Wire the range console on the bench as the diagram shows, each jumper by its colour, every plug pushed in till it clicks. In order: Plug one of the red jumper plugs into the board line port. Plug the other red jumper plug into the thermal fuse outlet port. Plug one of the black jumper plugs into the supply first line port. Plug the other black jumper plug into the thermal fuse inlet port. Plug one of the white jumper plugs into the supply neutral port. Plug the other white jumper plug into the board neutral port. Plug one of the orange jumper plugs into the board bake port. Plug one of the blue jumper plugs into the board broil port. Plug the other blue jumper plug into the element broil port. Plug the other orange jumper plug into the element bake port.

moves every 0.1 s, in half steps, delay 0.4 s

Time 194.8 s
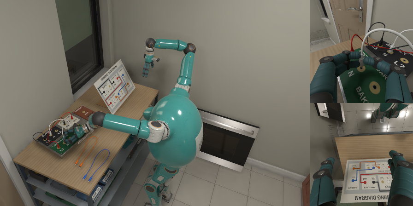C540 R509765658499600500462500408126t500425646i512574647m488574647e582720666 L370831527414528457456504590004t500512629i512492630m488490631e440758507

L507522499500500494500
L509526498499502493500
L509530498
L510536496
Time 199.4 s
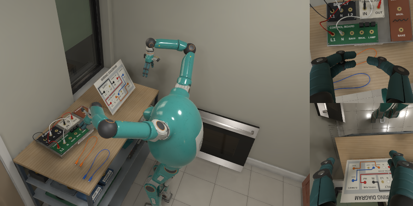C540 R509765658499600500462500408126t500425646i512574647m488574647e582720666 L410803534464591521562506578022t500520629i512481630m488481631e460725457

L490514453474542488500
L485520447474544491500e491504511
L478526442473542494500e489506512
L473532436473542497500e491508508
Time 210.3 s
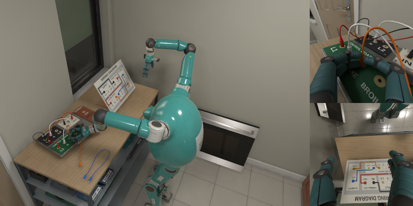C540 R509766658500600500462500408126t500425646i512574647m488574647e582720666 L377835539407524472471500596004t500513631i512493631m488490631e441759514

Lt500485489i500509493m500512492
Lt500497496i500497498m500500497
Lt500506500i500489500m500492499
Lt500508500i500488500m500491499
Lt500508501i500488502m500491501
Lt500504500i500495501m500495501
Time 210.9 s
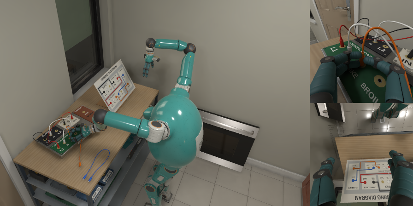C540 R509765658499600500462500408126t500425646i512574647m488574647e582720666 L377835539407524472471500596004t500513631i512493631m488490631e441759514

Lt500500499i500499500m500497501
L507502502i500501500m500498501
L540498513
L579490524
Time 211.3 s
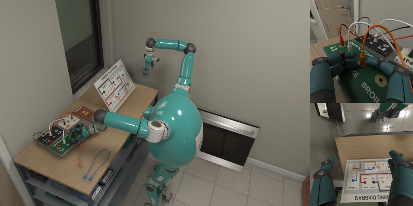C540 R509765658499600500462500408126t500425646i512574647m488574647e582720666 L377836538407525472471501596021t500520630i512481631m488482630e441759514

L603482532
L604470534500500494500m500501500
L571436520504500480500
L533406508509502471500e512390450
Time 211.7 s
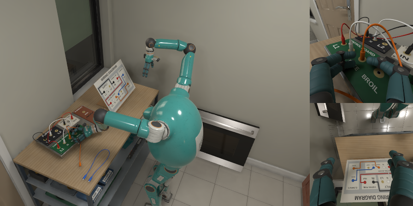C540 R509765658499600500462500408126t500425646i512574647m488574647e582720666 L383835540407525472471501596022t500520629i512481631m488480631e441758515

L520428501508516469500
L521472500503530470500
L524500497502538472500
L526504496500542473500
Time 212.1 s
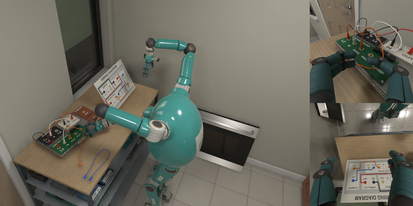C540 R509765658499600500462500408126t500425646i512574647m488574647e582720666 L401825546410534473472502596021t500520629i512481631m488481631e443750517

L527510492498544473500
L528510486496544471500e511494394
L527510482493542471500e512510380
L526510478492542473500e520514389
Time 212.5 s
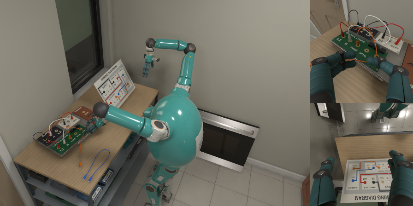C540 R509765658499600500462500408126t500425646i512574647m488574647e582720665 L407819546416554495496502600021t500520629i512481631m488481631e445733501

L524510473490542474500e528508401
L525508470486544475500e532502416
L523510466483544475500e532504427
L520508462483544478500e531506435
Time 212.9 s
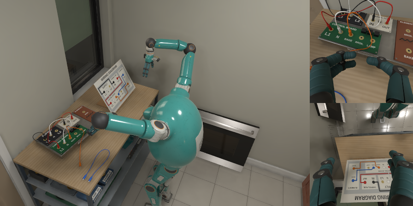C540 R509765658499600500462500408126t500425646i512574647m488574647e582720666 L413821543432571518529503596021t500520629i512481631m488481631e447731478

L517508456482544479500e529508445
L515506450479544482500e527506455
L512504444477544483500e524512460
L513508438474544483500
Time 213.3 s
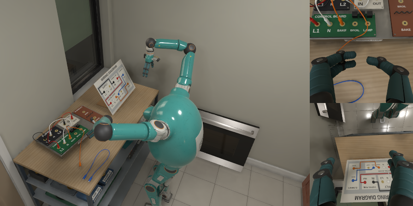C540 R509765658499600500462500408126t500425646i512574647m488574647e582720665 L419823537454584529558504581021t500520629i512481631m488481631e454733460

L510510433473544484500
L506510428473544487500
L502510424472544490500
L498510416472544493500
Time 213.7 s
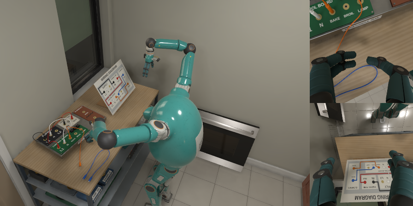C540 R509765658499600500462500408126t500425646i512574647m488574647e582720666 L422825525476593527582505557021t500520629i512481631m488481631e460735449

L493510410471544494500
L489514406470542497500
L484518400470542499500
L480520395470542502500
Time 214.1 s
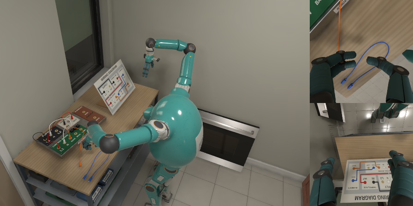C540 R509765658499600500462500408126t500425646i512574647m488574647e582720666 L424827509491599513596506527021t500520629i512481631m488481631e463736444

L477526398471542507500
L477534404474538507500
L479540428481528506500
L485542455490516504500
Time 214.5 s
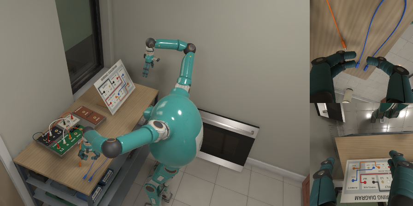C540 R509765658499600500462500408126t500425646i512574647m488574647e582720666 L421830487494600494600506494021t500520629i512481631m488481631e467739439

L493528480496506501500
L498508494
hold
hold
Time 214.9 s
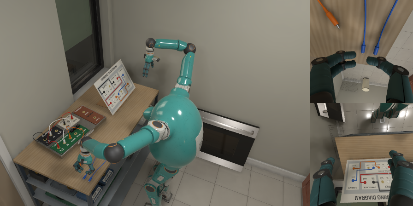C540 R509765658499600500462500408126t500425646i512574647m488574647e582720666 L416838468486597480595507468021t500520629i512481631m488481631e470742435

L503518513e490508504
Re500500500 L507534523
L506538519
L499528508500500503500
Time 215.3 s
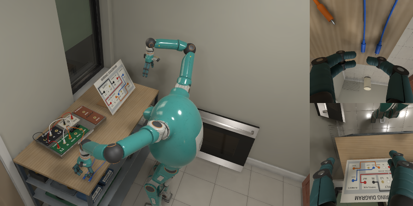C540 R509765658499600500462500408126t500425646i512574647m488574647e582720666 L416840466486597479594507467021t500520629i512481631m488481631e470743435

L497526503
L490514504
L490518504
L489520502t500502502
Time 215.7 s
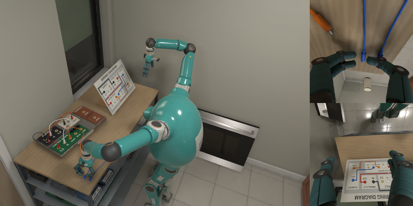C540 R509765658499600500462500408126t500425646i512574647m488574647e582720666 L417846470486597479594507467021t500520629i512481631m488481631e466744437

L494514500
L497508500
Li500498502
hold
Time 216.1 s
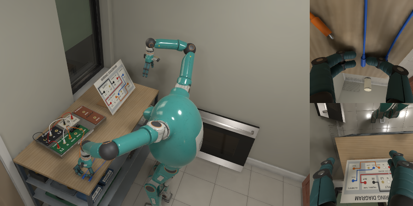C540 R509765658500600500462500408126t500425646i512574647m488574647e582720665 L415849471486597479594506467020t500519629i512482629m488481631e463745440

L499508498i500497503
Li500496503
Lt500502503
Li500496504
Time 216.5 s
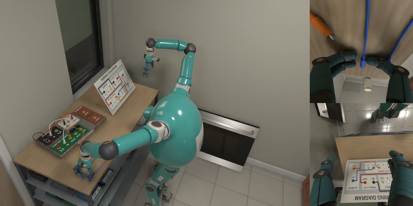C540 R509765658499600500462500408126t500425646i512574647m488574647e582720666 L414849471485597479594507467020t500519628i512483629m488481631e462746441

Lt500498502i500500503m500504500
Lt500496501i500503502m500505500
Li500504501m500505500
Lt500496501i500504501m500505500
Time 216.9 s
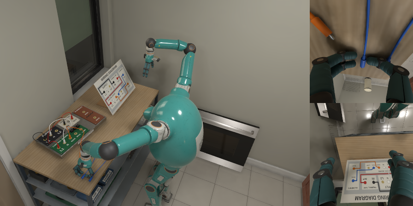C540 R509765658499600500462500408126t500425646i512574647m488574647e582720666 L414849471485597479594507467020t500519628i512483629m488481631e462746441

Li500504501m500505499
Lt500497501m500505500
Lt500497501i500503502m500505500
Lt500502501i500503502m500499500
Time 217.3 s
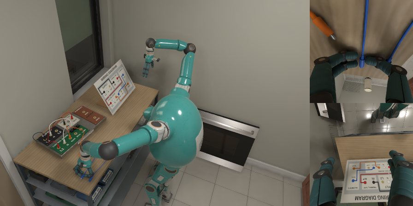C540 R509765658499600500462500408126t500425646i512574647m488574647e582720666 L414849471485597479594508467013t500516629i512486629m488486631e462746441

Li500504501m500499499
Li500504501
Lt500494497i500502499m500506497
Lt500487493i500506497m500512494
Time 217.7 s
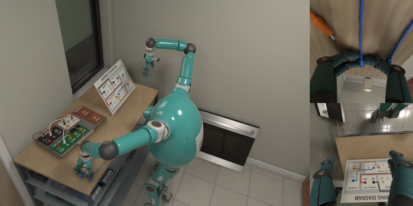C540 R509765658499600500462500408126t500425646i512574647m488574647e582720666 L414849471485597479594508467006t500513629i512489629m488490631e462746441

Lt500482488i500511493m500516491
Lt500483489
Li500512494
Lm500517491
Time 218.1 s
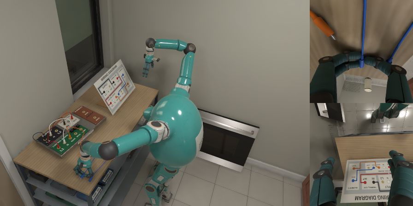C540 R509765658499600500462500408126t500425646i512574647m488574647e582720666 L414849471485597480594508467005t500513628i512492628m488490630e462746441

Lt500483489
hold
hold
hold
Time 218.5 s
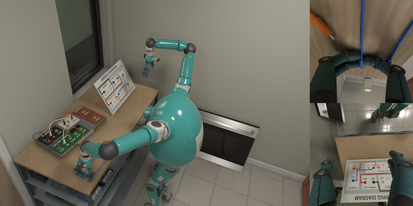C540 R509765658499600500462500408126t500425646i512574647m488574647e582720666 L414849471485597479594508467004t500512628i512492628m488489630e462746441

hold
hold
hold
hold
hold
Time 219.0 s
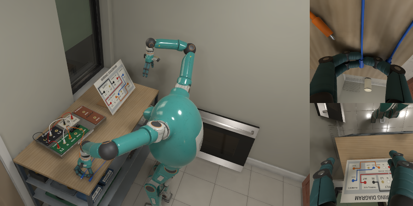C540 R509765658499600500462500408126t500425646i512574647m488574647e582720666 L414849471485597479594507467004t500512628i512492628m488490631e462746441

hold
hold
hold
hold
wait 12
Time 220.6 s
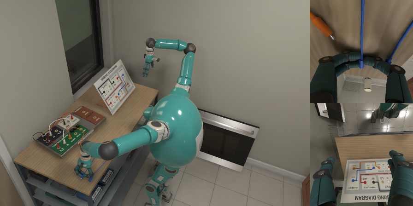C540 R509765658499600500462500408126t500425646i512574647m488574647e582720666 L414849471485597479594508467004t500512628i512492628m488490631e462746441

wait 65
L491492532502486499500
L480474568504472499500
L477454592504462499500t500484489
L484444600504454499500t500487492i500509495m500513493
L491442596506452500500
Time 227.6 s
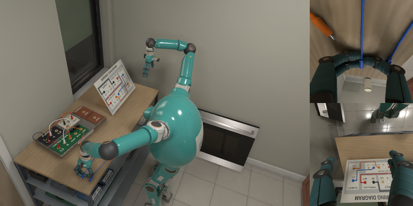C540 R509765658499600500462500408126t500425646i512574647m488574647e582720666 L414849472486597479595507468003t500512629i512492629m488490631e462746441

L496442589508452501500
L500446579511452501500
L502450572517454504500
L504454565522458507500
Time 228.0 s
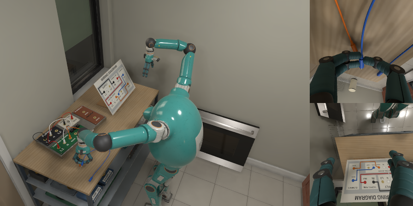C540 R509765658499600500462500408126t500425646i512574647m488574647e582720666 L410839492493598479600507499004t500512629i512492629m488490631e454744452

L505458560526460509500
L503462555526460512500e510480496
L502464554526460514500
L501468552526462517500
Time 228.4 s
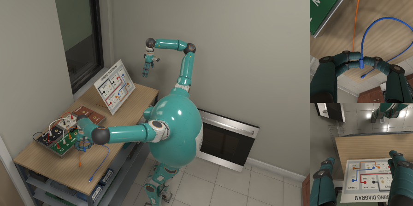C540 R509765658499600500462500408126t500425646i512574647m488574647e582720666 L410827509496599488594508534004t500512629i512492629m488490631e451740460

L498474549524462519500
L495476549524462521500
L493478546521462524500
L490482543520462525500
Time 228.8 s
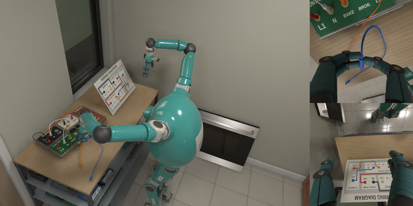C540 R509765658499600500462500408126t500425646i512574647m488574647e582720665 L410819522488599505578507562004t500512629i512492629m488490631e453736459

L486486542518464527500
L483490541517464528500
L479492540515462529500
L475496538512462532500e476500558
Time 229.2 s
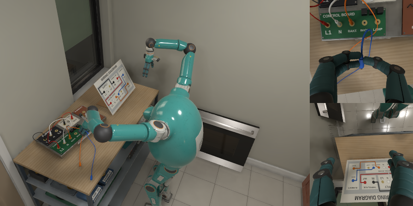C540 R509765658499600500462500408126t500425646i512574647m488574647e582720665 L408814533468594514556506583004t500512629i512492629m488490631e454734459

L472498535511464533500e474504568
L470500532509464535500
L466506528506464534500
L461506526503464534500
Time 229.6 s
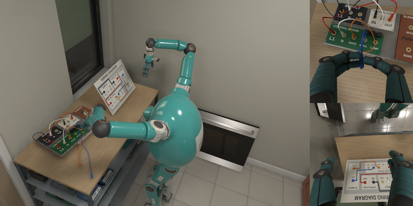C540 R509765658499600500462500408126t500425646i512574647m488574647e582720665 L404811542445582513530505595004t500512629i512492629m488490631e451733466

L461512519501464534500
L461520513498464534500
L460528509496464535500t500486491i500510495m500514493
L463538500494466532500t500487492i500509495m500513493
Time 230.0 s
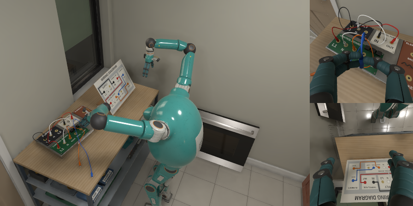C540 R509765658499600500462500408126t500425646i512574647m488574647e582720666 L396811548424565498502505600004t500512629i512492629m488490631e445736481

L469548495492468531500t500486491i500510494m500514492
L480552496493474525500
L492554497493480517500
L497534500497490508500i500510495m500513493
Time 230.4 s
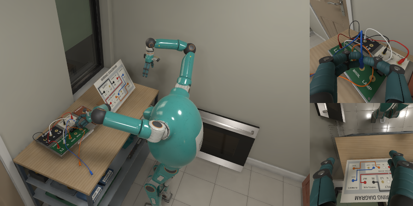C540 R509765658499600500462500408126t500425646i512574647m488574647e582720665 L387816550413543475474504596004t500512629i512492630m488490631e441746501

L500512500
hold
hold
hold
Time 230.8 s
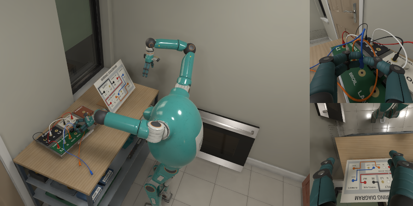C540 R509765658499600500462500408126t500425646i512574647m488574647e582720665 L383826549414528457456503590003t500512629i512492630m488490631e441761516

hold
L500506503495500507500
L501512504491500514500
L501516504489500515500
L500512503491500514500
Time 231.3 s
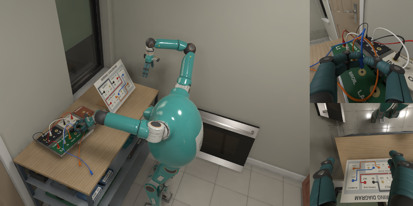C540 R509765658499600500462500408126t500425646i512574647m488574647e582720665 L383827549414527457456503590003t500512630i512492630m488490631e441763517

L501512502
L501514502
L500516500
L500518500
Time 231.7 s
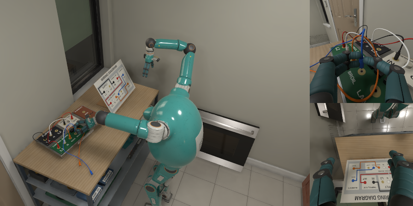C540 R509765658499600500462500408126t500425646i512574647m488574647e582720665 L383829550412518456456504590003t500512630i512492630m488490631e443767521

L500516500499500498500
L504516499t500485490i500511494m500515492
L506520498499500496500t500484489i500512493m500516491
L506526498500500494500t500482487i500513492m500517490
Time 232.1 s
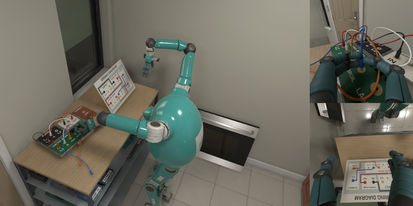C540 R509765658499600500462500408126t500425646i512574647m488574647e582720665 L383832550412514455456505589003t500512630i512492630m488490631e443771522

L507530499t500481486i500514491m500518489
L507528499500502494500t500480485
L507528499i500514491m500518488
L507526499498500494500
